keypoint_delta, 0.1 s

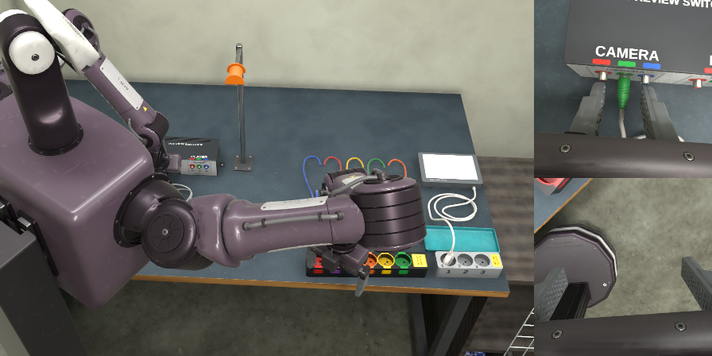R 152 1116 738, 0 100 0, 81 0 -59, 110. L -276 1255 1178, 2 85 53, 100 0 -5, 34. Base. Camera 1297, 0 74 68, 100 0 0

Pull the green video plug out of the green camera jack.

R500500500500500500500500500 L500500500467500502534500498 B500500500
